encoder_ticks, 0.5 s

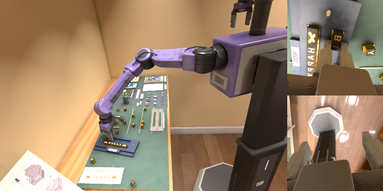R joints 152 50 65 110 -1 -127 101, 376 -195 498, 0 0 -100, 0 -100 0, 94. L joints 92 41 -56 75 -119 67 105, 188 728 47, 0 0 -100, 83 -55 0, 15. Torso joints 828. Base. Camera -594 673 729, 85 -17 -50, -26 -96 -11
3781,2621,2789,3304,2033,607,3194,94,3091,2517,1406,2907,690,2810,3244,15,828,0,0,2048

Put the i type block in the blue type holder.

3781,2621,2789,3304,2033,606,3194,94,3090,2518,1406,2906,689,2809,3240,30,828,0,0,2048
